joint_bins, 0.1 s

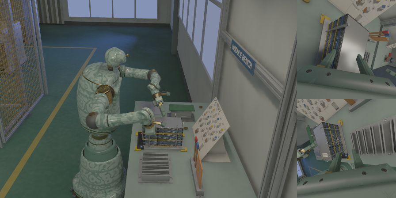R joints 111 96 -87 93 -91 105 -30, 421 -491 246, 26 52 -81, 1 -84 -54, 34. L joints 95 8 -86 102 -142 74 86, 485 -147 183, 36 -55 -76, 1 -81 59, 65. Torso joints 254. Base. Camera 400 -1956 1155, -1 90 -43, 100 2 2

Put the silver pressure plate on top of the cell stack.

128 128 128 128 128 128 128 78 134 130 132 130 134 132 124 151 128 128 128 128
